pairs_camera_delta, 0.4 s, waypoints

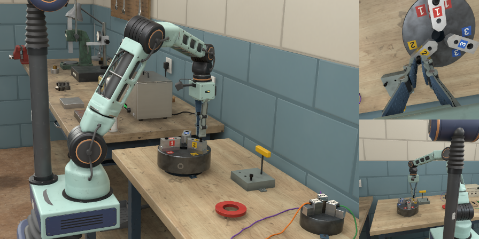R 76 40 1817, -1 97 25, -39 -23 89, 12. Base. Camera 690, 3 -96 -27

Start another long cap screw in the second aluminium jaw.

position x=+0 y=+10 z=+3 rotation rx=+0.1 ry=+0.0 rz=+0.0 grip=-12
